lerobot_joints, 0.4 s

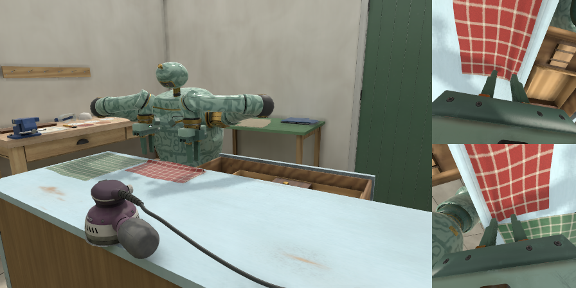R joints 117 3 -84 91 -119 119 -33, 462 55 194, 0 0 -100, 99 -14 0, 29. L joints 132 60 -103 110 -113 115 -87, 498 297 192, 0 -1 -100, -99 16 0, 29. Torso joints 174. Base. Camera 1395 839 486, -87 -43 -22, -44 90 -2
{"right_j1.pos": 117.3, "right_j2.pos": 3.4, "right_j3.pos": -83.9, "right_j4.pos": 91.5, "right_j5.pos": -119.4, "right_j6.pos": 118.9, "right_j7.pos": -32.9, "right_grip.pos": 27, "left_j1.pos": 131.6, "left_j2.pos": 59.9, "left_j3.pos": -103.0, "left_j4.pos": 110.2, "left_j5.pos": -113.1, "left_j6.pos": 114.7, "left_j7.pos": -87.5, "left_grip.pos": 27, "t1.pos": 173.6, "forward.pos": 0.0, "left.pos": 0.0, "turn_left.pos": 0.0}

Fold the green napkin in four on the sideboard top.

{"right_j1.pos": 119.4, "right_j2.pos": 18.3, "right_j3.pos": -85.0, "right_j4.pos": 99.7, "right_j5.pos": -117.0, "right_j6.pos": 119.4, "right_j7.pos": -39.7, "right_grip.pos": 35, "left_j1.pos": 128.8, "left_j2.pos": 46.3, "left_j3.pos": -98.5, "left_j4.pos": 106.1, "left_j5.pos": -110.7, "left_j6.pos": 113.9, "left_j7.pos": -77.4, "left_grip.pos": 33, "t1.pos": 173.5, "forward.pos": 0.1, "left.pos": 0.0, "turn_left.pos": 0.0}
